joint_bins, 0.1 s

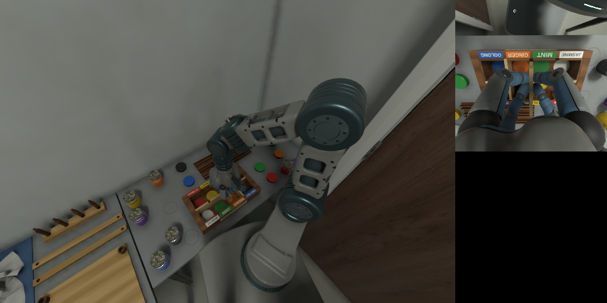R joints 53 -95 1 136 -4 48 -18, 326 43 119, -9 -1 -100, 45 89 -5, 11, tips 0 -15 157, 15 0 157, 0 15 157, -15 0 156. Torso joints 540. Base. Camera 13 139 757, 61 -20 -77, -31 -95 0

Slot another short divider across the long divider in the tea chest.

128 128 129 128 128 127 128 0 128 128 128 128 128 128 128 128 128 128 128 128 128 128 128 128
